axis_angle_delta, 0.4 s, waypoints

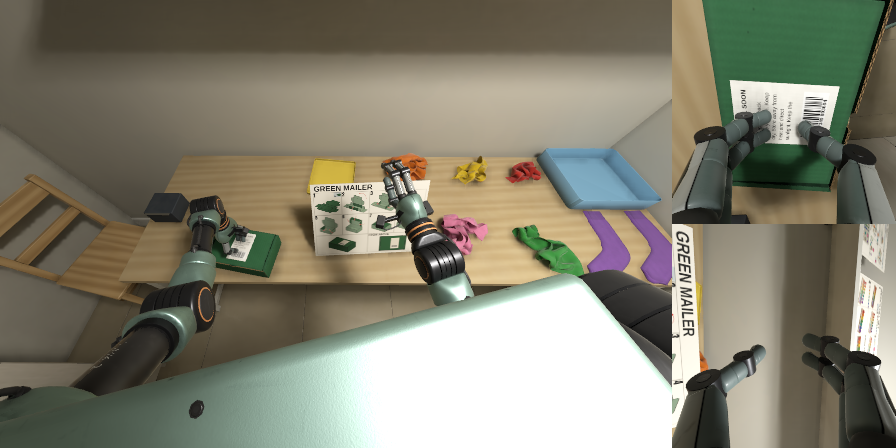R 469 -233 451, 100 7 3, -4 10 99, 39, tips 0 -29 145, 12 28 146, -12 27 146. L 580 255 88, 2 0 -100, -91 40 -2, 29, tips 0 24 145, 12 -22 146, -12 -22 146. Base. Camera 118 -16 858, 51 -12 -85, -23 -97 0

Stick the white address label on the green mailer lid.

right position: 0.1 0.0 0.0; gripper: 3.9; index: 0.0 0.0 0.0; middle: 0.0 0.0 0.0
left position: -1.6 -3.1 -0.4; rotation: -0.19 0.96 -0.19 0.4; gripper: 4.1; thumb: 0.0 0.7 0.0; index: 0.0 -1.0 0.1; middle: 0.0 -1.0 0.1
base: 0.0 0.0 0.0
